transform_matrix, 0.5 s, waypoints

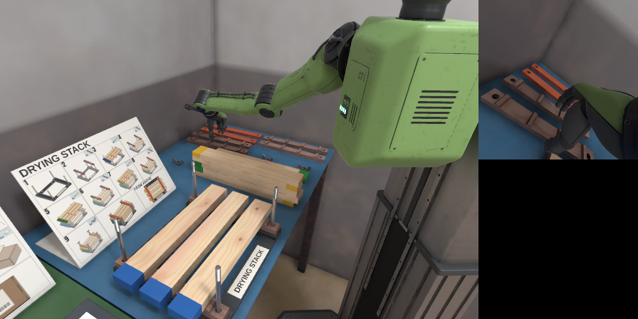R 391 -686 67, -4 -4 -100, -44 -90 5, 67, tips 15 6 124, 24 87 125, 6 87 125, -10 40 66. Base. Camera 354 486 609, -5 -87 -50, -100 4 3
matrix: 0.896 -0.443 -0.043 0.391 -0.444 -0.895 -0.037 -0.686 -0.022 0.053 -0.998 0.067; gripper: 0.067; thumb: 0.015 0.006 0.124; index: 0.024 0.087 0.125; middle: 0.006 0.087 0.125; ring: -0.010 0.040 0.066
base: 0.000 0.000 0.000

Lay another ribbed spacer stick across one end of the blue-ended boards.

matrix: 0.897 -0.439 -0.052 0.391 -0.441 -0.897 -0.042 -0.687 -0.028 0.060 -0.998 0.056; index: 0.024 0.088 0.125; middle: 0.006 0.088 0.125
